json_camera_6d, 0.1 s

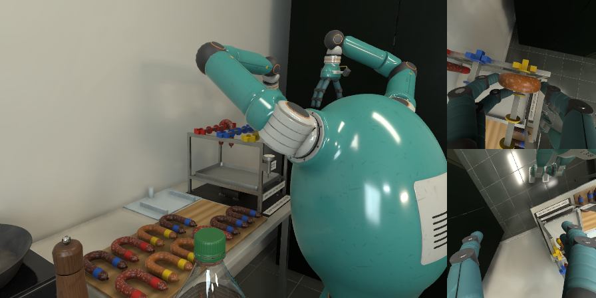R 415 -184 1234, -2 97 23, -83 11 -54, 126, tips 0 -75 146, 12 74 147, -12 74 147. L 198 -119 1270, 14 75 64, 91 16 -38, 53, tips 0 38 145, 12 -43 147, -12 -22 144. Base. Camera 504, 1 -97 -23
{"right": {"position": [0.415, -0.184, 1.234], "rotation": [0.552, 0.204, -0.809, -0.834, 0.115, -0.540], "gripper": 0.126, "thumb": [0.000, -0.075, 0.146], "index": [0.012, 0.074, 0.147], "middle": [-0.012, 0.074, 0.147]}, "left": {"position": [0.198, -0.119, 1.270], "rotation": [0.394, -0.635, 0.664, 0.909, 0.162, -0.384], "gripper": 0.053, "thumb": [0.000, 0.038, 0.145], "index": [0.012, -0.043, 0.147], "middle": [-0.012, -0.022, 0.144]}, "base": [0.000, 0.000, 0.000]}

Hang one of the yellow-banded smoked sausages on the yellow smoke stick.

{"right": {"position": [0.416, -0.183, 1.235], "rotation": [0.552, 0.202, -0.809, -0.834, 0.115, -0.540], "gripper": 0.126, "thumb": [0.000, -0.075, 0.146], "index": [0.012, 0.074, 0.147], "middle": [-0.012, 0.074, 0.147]}, "left": {"position": [0.198, -0.091, 1.277], "rotation": [0.394, -0.636, 0.663, 0.909, 0.162, -0.385], "gripper": 0.038, "thumb": [0.000, 0.021, 0.142], "index": [0.012, -0.019, 0.143], "middle": [-0.012, -0.021, 0.144]}, "base": [0.000, 0.000, 0.000]}
